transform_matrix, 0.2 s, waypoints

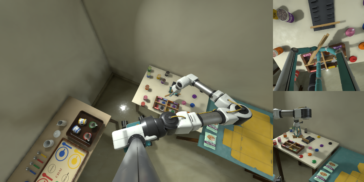R 286 -460 126, 2 1 -100, -99 -13 -3, 3, tips 0 -11 199, 3 4 199, -6 4 197. Base. Camera 31 -26 1142, 35 -8 -93, -25 -97 -1
matrix: 0.127 -0.992 0.024 0.286 -0.992 -0.127 0.012 -0.460 -0.008 -0.025 -1.000 0.126; gripper: 0.003; thumb: 0.000 -0.011 0.199; index: 0.003 0.004 0.199; middle: -0.006 0.004 0.197
base: 0.000 0.000 0.000

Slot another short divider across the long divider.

matrix: 0.412 -0.911 0.020 0.264 -0.911 -0.411 0.028 -0.420 -0.017 -0.029 -0.999 0.124; thumb: 0.000 0.002 0.194; index: -0.009 -0.008 0.192; middle: 0.007 -0.004 0.191
